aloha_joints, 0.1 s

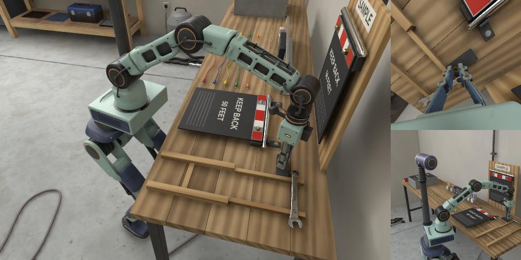R joints 0 51 -3 59 2 70 6, 673 -22 55, 0 -1 -100, 16 99 -1, 16. Torso joints 285. Base. Camera 696 -689 750, -35 65 -67, 89 46 -1
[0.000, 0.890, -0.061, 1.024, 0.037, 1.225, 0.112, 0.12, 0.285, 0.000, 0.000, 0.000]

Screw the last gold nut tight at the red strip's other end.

[0.013, 0.861, -0.012, 1.029, -0.005, 1.249, -0.098, 0.07, 0.285, 0.000, 0.000, 0.000]
